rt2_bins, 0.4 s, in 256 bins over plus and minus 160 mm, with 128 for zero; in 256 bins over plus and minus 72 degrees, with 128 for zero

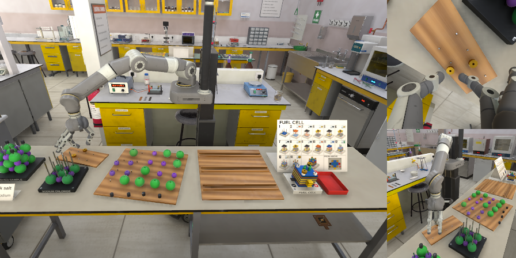R 664 410 69, 0 0 -100, 84 54 0, 32, tips 0 -29 176, 30 125 157, 0 27 178, -30 124 157. Base. Camera 86 1479 775, -6 -87 -49, -100 5 3

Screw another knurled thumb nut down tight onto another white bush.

0 128 128 124 128 128 128 201 128 128 128 128 128 128 128 128 128 128 128 128 128 128 128
